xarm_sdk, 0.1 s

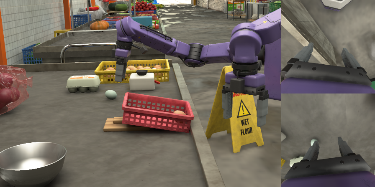R 350 -701 819, 11 -13 -98, 79 62 1, 63. L 501 -9 818, 0 0 -100, 0 100 0, 94. Camera 1403 554 1155, -66 -71 -24, -72 69 -4
right.set_servo_cartesian([350.4, -700.9, 819.2, 179.5, 10.0, 128.1])
right.set_gripper_position(568)
left.set_servo_cartesian([500.9, -9.2, 817.8, -180.0, 0.0, 180.0])
left.set_gripper_position(850)

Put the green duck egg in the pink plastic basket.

right.set_servo_cartesian([336.6, -753.3, 815.8, 179.7, 9.3, 121.9])
right.set_gripper_position(595)
left.set_servo_cartesian([501.0, -9.0, 817.8, -180.0, 0.0, 180.0])
